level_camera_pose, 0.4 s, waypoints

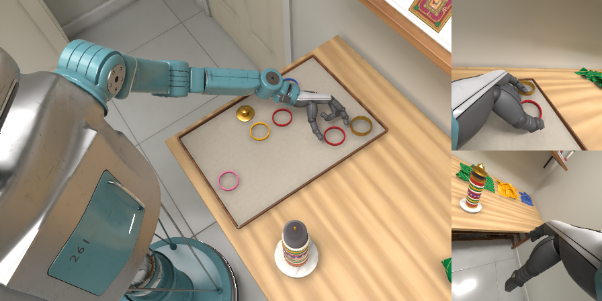R -98 814 -210, 0 100 0, 97 0 -24, 96, tips 15 -12 123, 21 106 124, 4 106 125. L 134 1079 621, 38 60 -70, -88 -1 -48, 47, tips 16 -4 125, 15 -89 125, 7 -44 74. Base. Camera 1119, -14 87 47, 99 15 0
R475703197500600500597500476096t500500500i500500500m500500500 L534770405538560430412499452047t500500500i500500500m500500500 B500500500

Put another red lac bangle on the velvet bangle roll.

L534776405539560431413500451047t499499500
